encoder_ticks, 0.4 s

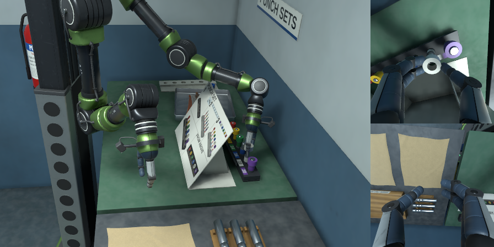R joints 44 -7 138 -15 -94 -162, 307 -479 1098, 0 0 -100, -37 93 0, 34, tips 0 -26 146, 12 25 147, -12 25 147. L joints -18 41 42 41 -81 89, 646 -36 938, -1 0 -100, -22 -98 1, 28, tips 0 23 145, 12 -22 146, -12 -21 146. Torso joints 759. Base. Camera 453 -1310 1798, -5 85 -52, 100 8 4
2548,1971,3621,1873,981,203,34,0,-26,146,12,25,147,-12,25,147,1846,2515,2524,2511,1123,3065,28,0,23,145,12,-22,146,-12,-21,146,759,0,0,2048

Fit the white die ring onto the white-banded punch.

2548,1971,3621,1873,981,203,34,0,-26,146,12,25,147,-12,26,147,1848,2513,2526,2511,1122,3062,13,0,11,141,12,-10,142,-12,-11,143,759,0,0,2048
